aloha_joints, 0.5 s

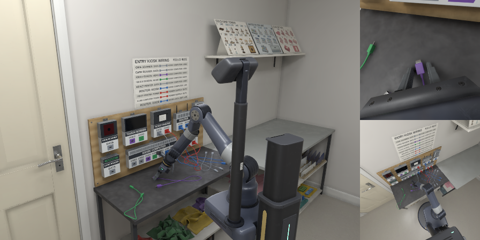R joints -20 54 86 65 17 -88, 586 258 16, 39 43 -81, 74 -67 0, 36. Torso joints 442. Base. Camera -828 842 820, 85 -46 -27, -48 -88 0
[-0.350, 0.940, 1.509, 1.142, 0.305, -1.533, 0.32, 0.442, 0.000, 0.000, 0.000]

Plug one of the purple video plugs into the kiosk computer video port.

[-0.351, 0.940, 1.509, 1.136, 0.305, -1.527, 0.00, 0.442, 0.000, 0.000, 0.000]
